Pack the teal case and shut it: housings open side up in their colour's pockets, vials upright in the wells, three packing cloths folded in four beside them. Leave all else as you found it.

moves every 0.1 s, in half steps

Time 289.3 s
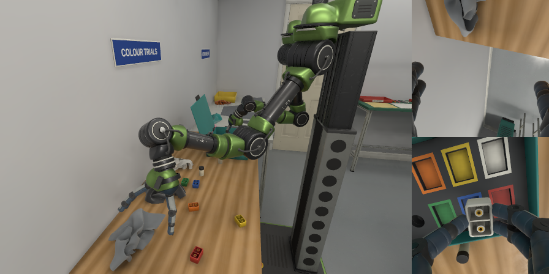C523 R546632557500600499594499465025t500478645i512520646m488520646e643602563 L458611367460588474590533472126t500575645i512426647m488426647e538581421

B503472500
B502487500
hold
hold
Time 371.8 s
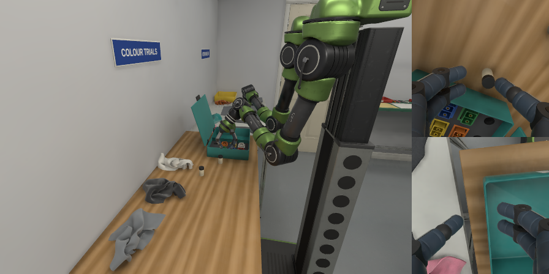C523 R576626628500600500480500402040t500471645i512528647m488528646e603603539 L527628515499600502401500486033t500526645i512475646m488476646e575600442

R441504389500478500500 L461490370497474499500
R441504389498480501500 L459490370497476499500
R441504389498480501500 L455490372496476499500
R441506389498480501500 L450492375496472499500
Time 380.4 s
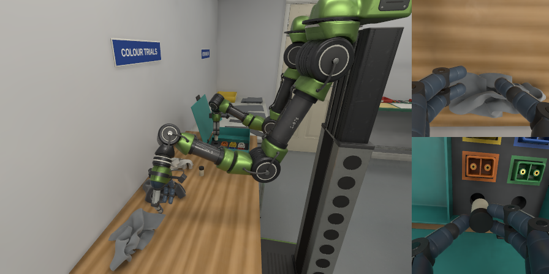C523 R517633577500600499495499400019t500480645i512516647m488517647e593603529 L462626397501600500469500405033t500526645i512475646m488476646e550598414

R502532506
hold
hold
R502500499
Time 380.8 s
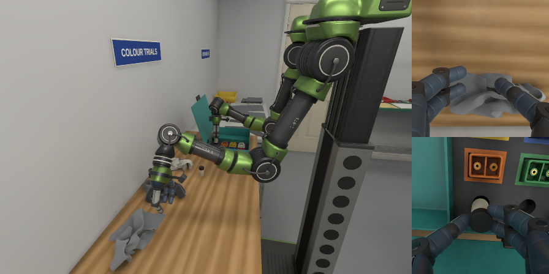C523 R517637578500600500496500400019t500480645i512516647m488517647e594603529 L462626397501600500469500405033t500526645i512475646m488476646e550598414

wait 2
R502500499
R501504497
R501508497
R501510497501502502500
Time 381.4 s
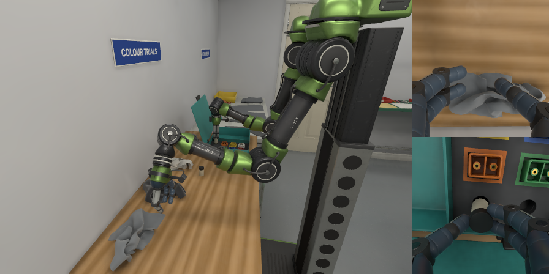C523 R517638577500600500496500400019t500480645i512516647m488517647e594603528 L462626397501600500469500405033t500526645i512475646m488476646e550598414

R500510500
R500512500
R502512499
R502512499
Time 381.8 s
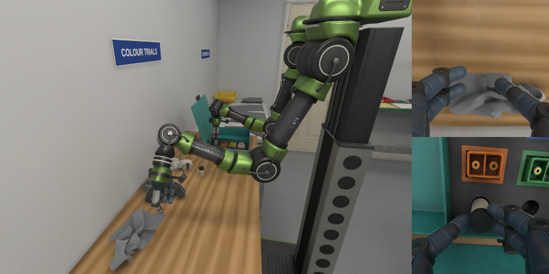C523 R517640577499600500495500400019t500480645i512516647m488517647e595604528 L462626397501600500469500405033t500526645i512475646m488476646e550598414

R502510499
R502508499
hold
hold
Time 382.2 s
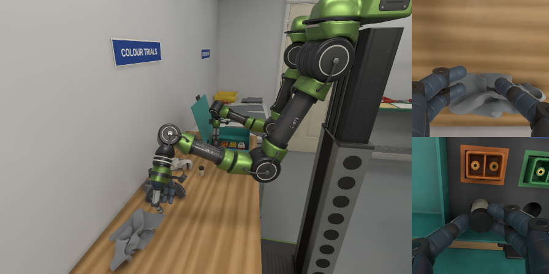C523 R517642577500600500495500400019t500480645i512516647m488517647e595604528 L462626397501600500469500405033t500526645i512475646m488476646e550598414

hold
R502502499
R502504499
R502508499500498500500
R503510501
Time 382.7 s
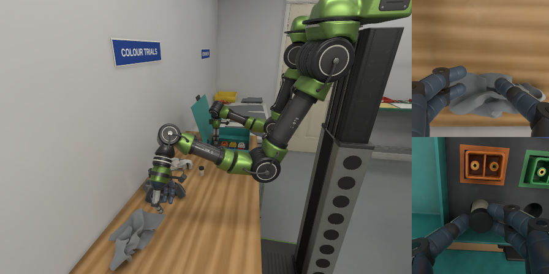C523 R517642577499600500495500400019t500480645i512516647m488517647e595604528 L462626397501600500469500405033t500526645i512475646m488476646e550598414

R503512501
R503512501499500498500
R502510499
R500506500
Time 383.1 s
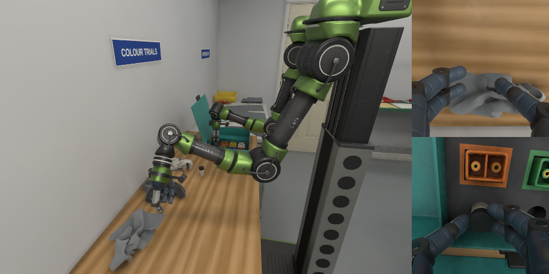C523 R517645577500600500495500400019t500480645i512516647m488517647e595604528 L462626397501600500469500405033t500526645i512475646m488476646e550598414

R502504499t500507498m500492497
hold
hold
hold
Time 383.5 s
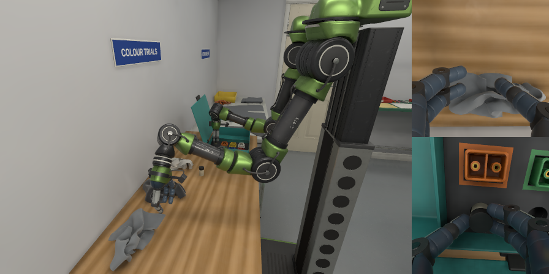C523 R517645577500600500495500400019t500480645i512516647m488517646e595604528 L462626397501600500469500405033t500526645i512475646m488476646e550598414

Rt500506498i500495498m500495498
Rt500502499i500498499m500498499
Rt500499500i500501500m500501500
Rt500498500i500502500m500502500
Rt500497500i500503500m500503500
Rt500496500i500504500m500504500
Rt500493500i500510500m500509500
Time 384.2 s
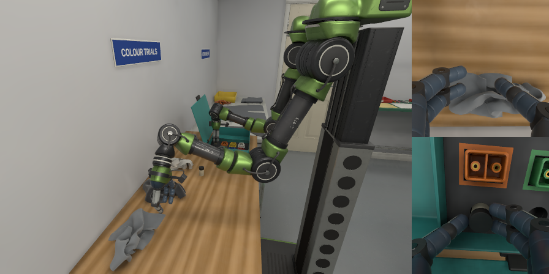C523 R517645577500600500495500400025t500477645i512519647m488519646e595604528 L462626397501600500469500405033t500526645i512475646m488476646e550598414

Rt500495500i500508500
hold
hold
hold
hold
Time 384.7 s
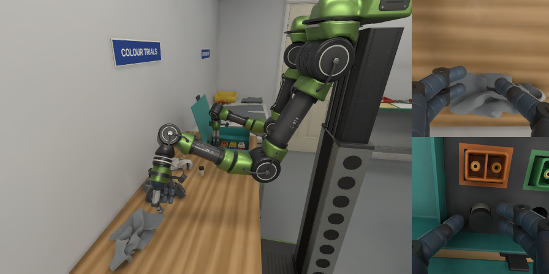C523 R517645577500600500495500400039t500472645i512527647m488527646e595604528 L462626397501600500469500405033t500526645i512475646m488476646e550598414

R502478499
R503458495
R500438473501498502500
R498434446501496502500
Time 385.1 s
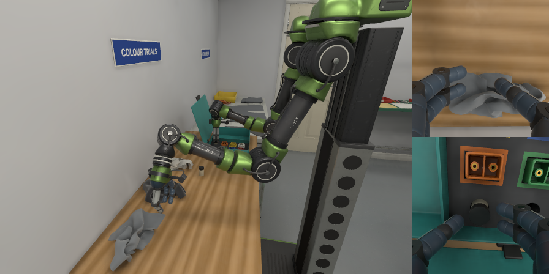C523 R517640576500600500496500400039t500472645i512527647m488528646e595604528 L462626397501600500469500405033t500526645i512475646m488476646e550598414

R494448414500492500500
R491468394500492500500
R490484382499490498500
R488490378500492500500
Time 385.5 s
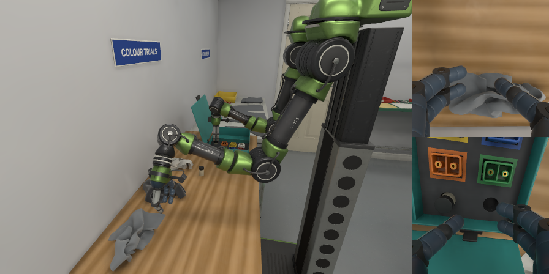C523 R515633560500600501500501400039t500472645i512527647m488528646e596604525 L462626397501600500469500405033t500526645i512475646m488476646e550598414

R485494379498490501500
R478496379498492501500
R472502381497490499500
R467506383497492499500
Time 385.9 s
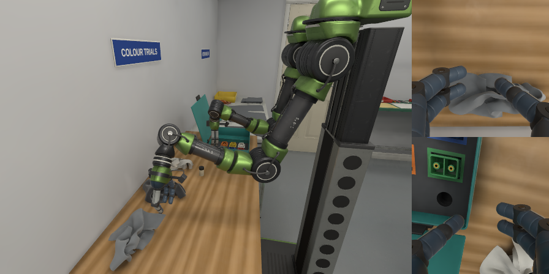C523 R511632539500600501506501400039t500472645i512527647m488528646e595604522 L462626397501600500469500405033t500526645i512475646m488476646e550598414

R463508384498490501500
R461508384498490501500
R463508384498490501500
R463508384498492501500
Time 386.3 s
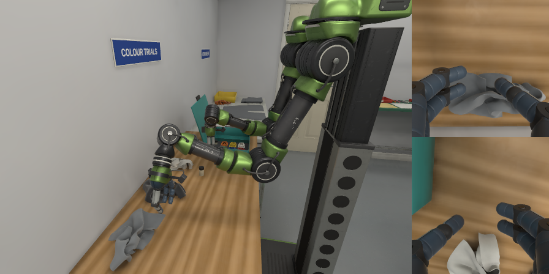C523 R505634519500600501511501401039t500472645i512527647m488528646e588602517 L462626396501600500469500405033t500526645i512475646m488476646e550598414

R463510384498492501500
R463514390498492501500
R469526417
R475536449498496501500
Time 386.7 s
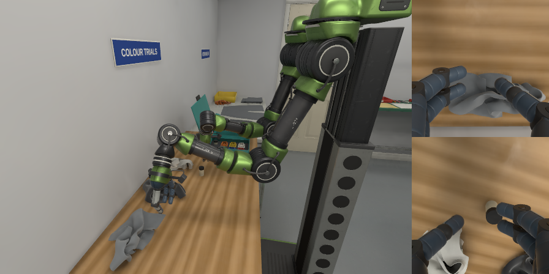C523 R498637501500600501516501401039t500472645i512527647m488528646e580600511 L462626396501600500469500405033t500526645i512475646m488476646e550598414

R486530477
hold
hold
R503500501500500500500
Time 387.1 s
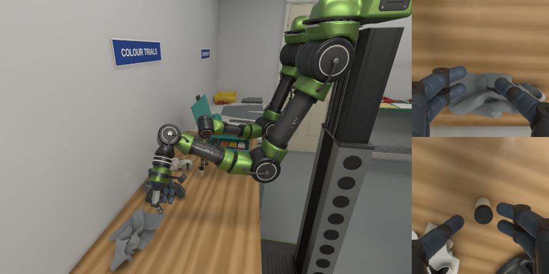C523 R496641497500600500517500401039t500472645i512527647m488528646e579599510 L462626396501600500469500405033t500526645i512475646m488476646e550598414

hold
hold
hold
R498502501
R496508499
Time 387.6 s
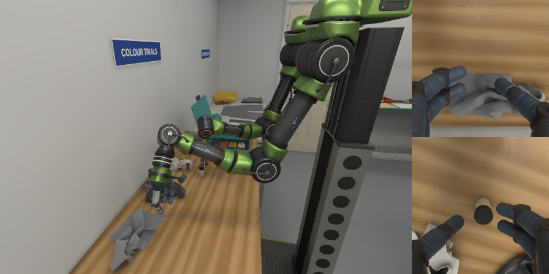C523 R496641497500600500517500401039t500472645i512527647m488528646e579599510 L462626396501600500469500405033t500526645i512475646m488476646e550598414

R492516496
R490522495
R492528496498500501500
R495530497
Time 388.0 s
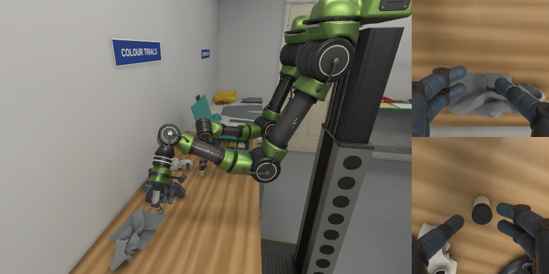C523 R494644497500600500517500401039t500472645i512527647m488528646e577598509 L462626396501600500469500405033t500526645i512475646m488476646e550598414

R500526500
R503520501
hold
hold
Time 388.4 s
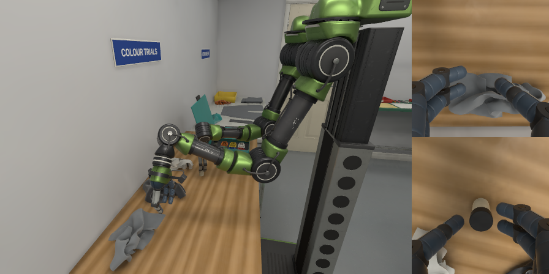C523 R494649496500600500516500401039t500472645i512527647m488528646e577598509 L462626396501600500469500405033t500526645i512475646m488476646e550598414

R503500501
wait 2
Rt500505500i500495500m500496500
hold
Ri500495500m500496500
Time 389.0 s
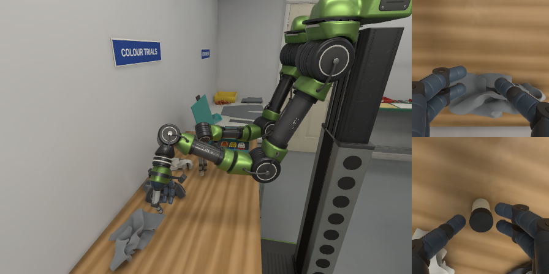C523 R494649496500600500516500401035t500473645i512526647m488526646e578598509 L462626396501600500469500405033t500526645i512475646m488476646e550598414

Rt500505500i500495500m500496500
Rt500505500i500495500m500496500
Ri500495500m500496500
Rt500505500i500495500m500496500
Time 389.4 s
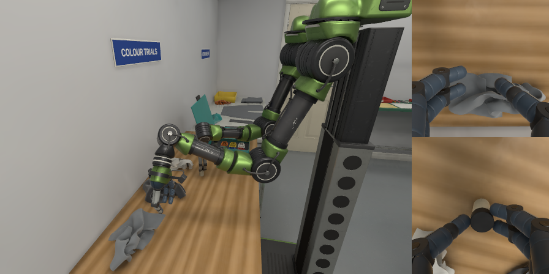C523 R494649496500600500516500401023t500480645i512519647m488521646e578598509 L462626396501600500469500405033t500526645i512475646m488476646e550598414

Rt500505500i500495500m500496500
Rt500499500i500500499m500496500
Rt500502499i500497499m500499500
Rt500506498i500495498m500497499
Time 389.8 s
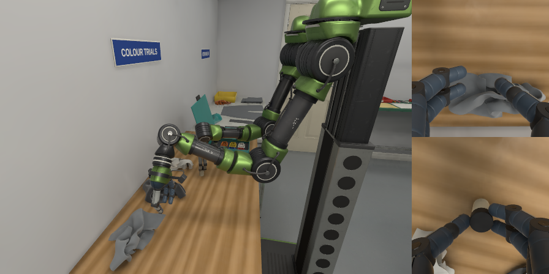C523 R494649496500600500516500401022t500480646i512518647m488519647e578598509 L462626396501600500469500405033t500526645i512475646m488476646e550598414

Rt500509497i500494498m500496498
Rt500507498i500495499m500497499
Rm500496499
Ri500494499
Ri500494498
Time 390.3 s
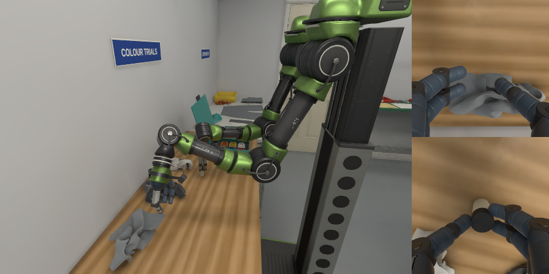C523 R494649496500600500516500401020t500482645i512518647m488519647e578598509 L462626396501600500469500405033t500526645i512475646m488476646e550598414

hold
hold
R503482501501500504500t500507498i500494498m500495498
R503464503500500506500
R510438512501500508500
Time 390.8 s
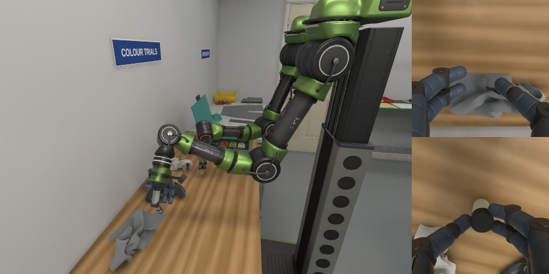C523 R494645497498600500517500401019t500482645i512518647m488519646e578599510 L462626396501600500469500405033t500526645i512475646m488476646e550598414

R516422522498500507500i500493498
R524414534498500507500
R527416546500502506500t500508497m500494498
R530434562501504504500
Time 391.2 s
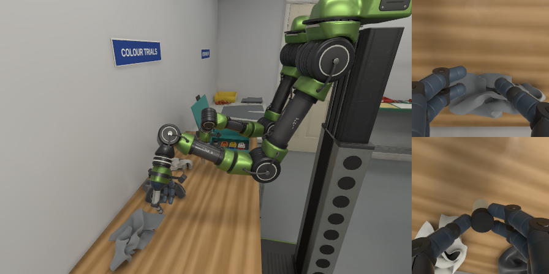C523 R497631502493600499516500401019t500482645i512518647m488519646e582600512 L462626396501600500469500405033t500526645i512475646m488476646e550598414

R529454577500506500500
R530478589499508498500
R528490594501508496500
R528498596501510496500
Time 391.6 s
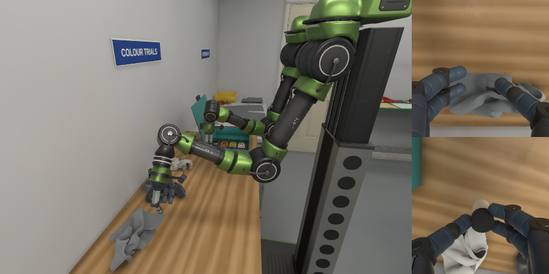C523 R501627515494600499512500401019t500482645i512518647m488519646e586602516 L462626396501600500469500405033t500526645i512475646m488476646e550598414

R529498598501510496500
R531498597501510497500
R531498597501510497500
R528498596501510497500
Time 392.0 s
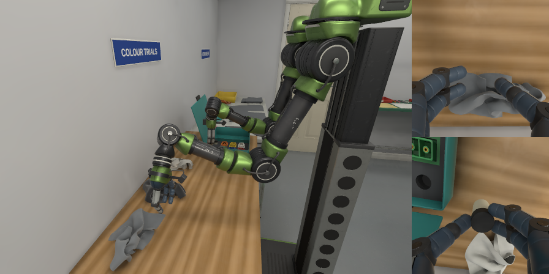C523 R506627532496600499507500400019t500482645i512518647m488519646e590603520 L462626396501600500469500405033t500526645i512475646m488476646e550598414

R529500598503510495500
R529500598503510495500
R528504596503510495500
R524522587501510497500
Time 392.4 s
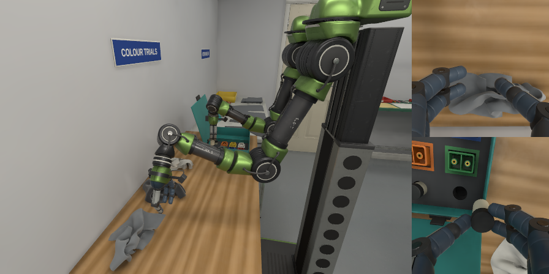C523 R511627548499600500501500400019t500482645i512518647m488519646e592603523 L462626396501600500469500405033t500526645i512475646m488476646e550598414

R517540572501512497500
R511552547
R506550525
R502534508
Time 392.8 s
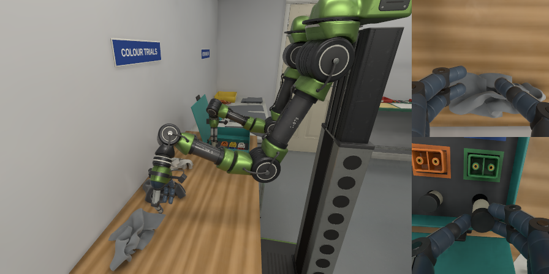C523 R513636558500600500495500400019t500482645i512518647m488519646e593603525 L462626397501600500469500405033t500526645i512475646m488476646e550598414

R503516501501500502500
hold
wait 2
R503500501
R503502503
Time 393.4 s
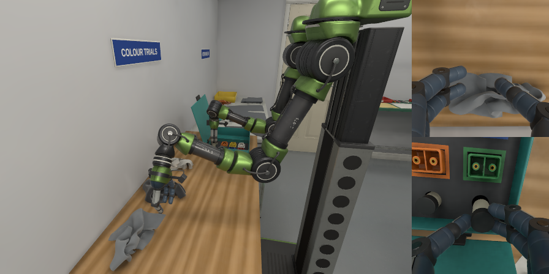C523 R513637558500600500495500400019t500482645i512518647m488519646e594604525 L462626397501600500469500405033t500526645i512475646m488476646e550598414

R503506503
R503510503
R504512501
R504512499
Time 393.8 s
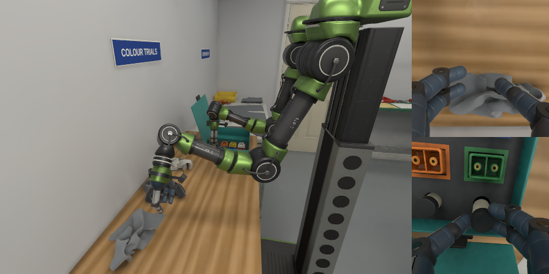C523 R513638559500600500495500400019t500482645i512518647m488519646e595604525 L462626397501600500469500405033t500526645i512475646m488476646e550598414

R502512499
R502512499i500492497
R502512499
R502514499
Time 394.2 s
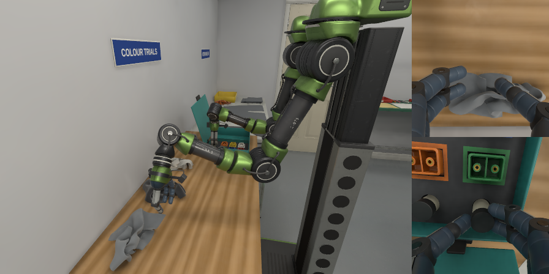C523 R513641559500600500495500400019t500482645i512517647m488519646e595604525 L462626397501600500469500405033t500526645i512475646m488476646e550598414

R502514499
R503512501
R503512501
R503512501
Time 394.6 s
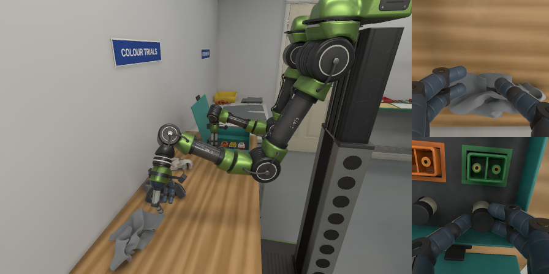C523 R513643559500600500495500400019t500482645i512517647m488519646e596604525 L462626397501600500469500405033t500526645i512475646m488476646e550598414

R502510499
R502508499
hold
hold
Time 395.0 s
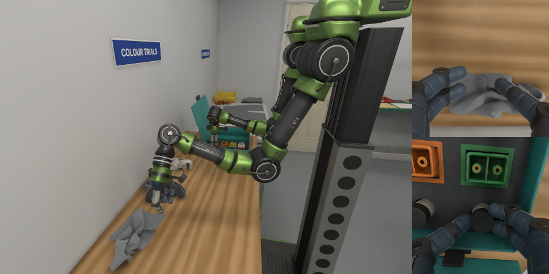C523 R513645559500600500495500400019t500482645i512517647m488519646e596604525 L462626397501600500469500405033t500526645i512475646m488476646e550598414

hold
Rt500506498i500494498m500495499
Rt500502500i500498500m500498500
Rt500499500i500501500m500501500
Rt500498500i500502500m500502500
Rt500497500i500504500m500504500
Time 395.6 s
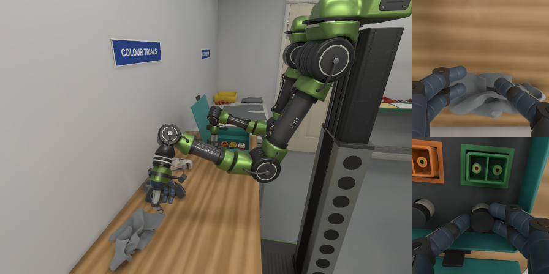C523 R513645559500600500495500400022t500480645i512519647m488520646e596604525 L462626397501600500469500405033t500526645i512475646m488476646e550598414

Rt500496500i500504500m500504500
hold
Rt500497500i500503500m500501500
hold
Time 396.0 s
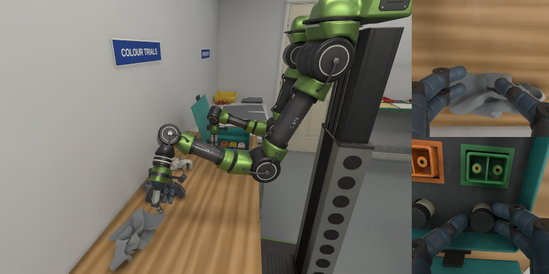C523 R513645559500600500495500400029t500476646i512522647m488523646e596604525 L462626397501600500469500405033t500526645i512475646m488476646e550598414

hold
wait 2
R502478499t500496500i500504500m500506500 L503496522t500509500i500491500m500491500
R507456502m500507500 L504494547501502502500t500517500i500483500m500483500
R522434510500494500500t500496500m500506500 L505490582501504504500t500524500i500475500m500475500
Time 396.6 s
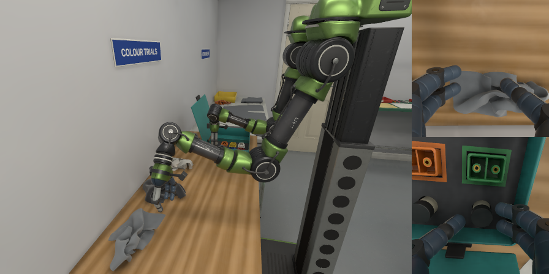C523 R513641559500600500496500400038t500472646i512527647m488528646e596604525 L463626401500600500469500405053t500536646i512466647m488466646e550598415

R547426521499488498500m500502500 L507488607502504506500t500527500i500472500m500472500
R574438533499482498500 L508486623502504506500t500524500i500475500m500475500
R596456543500476500500m500499500 L510484629502506506500
R608470549500472500500 L508484630
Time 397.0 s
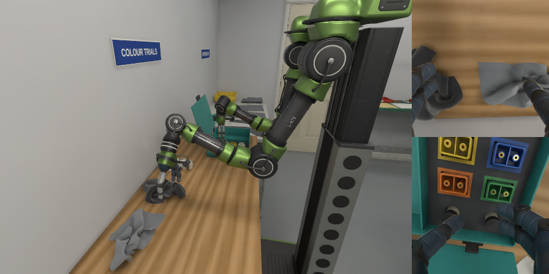C523 R523632563500600500504500400040t500471646i512528647m488529646e603605524 L463624419497600500466499406104t500561646i512440647m488440647e551598421

R611474551500472500500 L508484630503506503500
R611476551500472500500 L506486630503506503500
R608478548502472499500 L507488626504506505500
R593480542502476499500 L505488608
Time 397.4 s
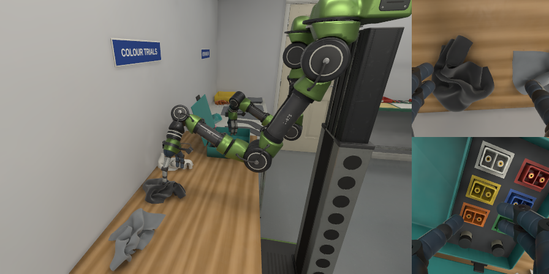C523 R544627573500600499523500403040t500471646i512528647m488528646e617605518 L464622444494600501463499407109t500564646i512437647m488437647e549597428

R573484531502482499500 L507492582501504504500
R543490518 L505494549
R521496506500494500500
L501498504502500499500
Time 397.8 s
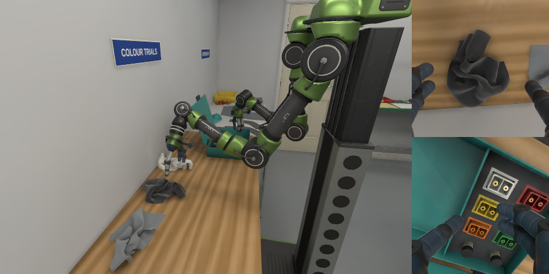C523 R551626576500600500530500405040t500471646i512528647m488528646e622604514 L465621453493600502462499408109t500564646i512437647m488437647e548596432

R502498499
hold
hold
hold
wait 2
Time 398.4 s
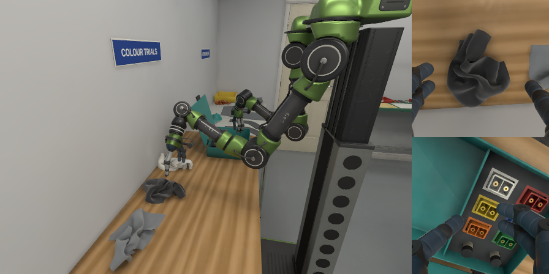C523 R552626577500600500530500405040t500471646i512528647m488528646e622604514 L465621452493600502462500408109t500564646i512437647m488437647e548595432

hold
L505500515500502500500
L510500539500506500500
L516502570499510498500
L520502595499512496500
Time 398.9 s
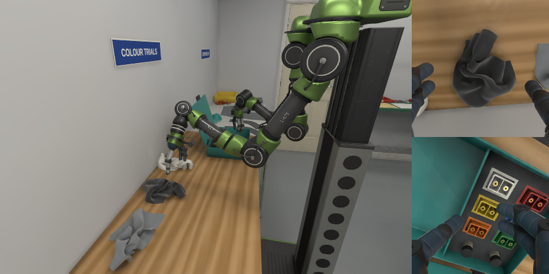C523 R551626576500600500530500405040t500471646i512528647m488528646e622604514 L466621458494600502459500409109t500564646i512437647m488437647e548595434

L522502608499514496500
L523504612499514496500
L525504612499514498500
L525504612499514496500
